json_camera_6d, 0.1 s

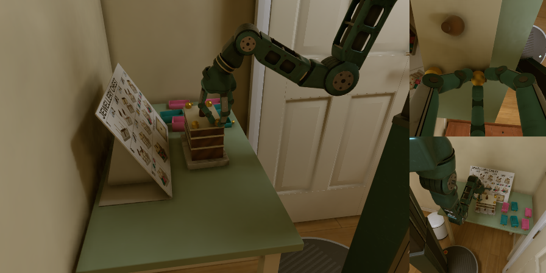R 40 -51 859, 1 87 49, 97 11 -21, 21, tips 0 -17 152, 18 10 152, -16 9 153. Base. Camera 1331, -1 -87 -49
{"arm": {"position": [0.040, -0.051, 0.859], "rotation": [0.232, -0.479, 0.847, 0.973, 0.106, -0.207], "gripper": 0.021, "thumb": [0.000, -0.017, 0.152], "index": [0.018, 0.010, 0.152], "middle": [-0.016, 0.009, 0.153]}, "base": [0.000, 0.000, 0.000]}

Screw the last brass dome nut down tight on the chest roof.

{"arm": {"position": [0.041, -0.050, 0.860], "rotation": [0.254, -0.476, 0.842, 0.967, 0.116, -0.226], "gripper": 0.019, "thumb": [0.000, -0.019, 0.152], "index": [0.015, 0.009, 0.152], "middle": [-0.015, 0.009, 0.153]}, "base": [0.000, 0.000, 0.000]}
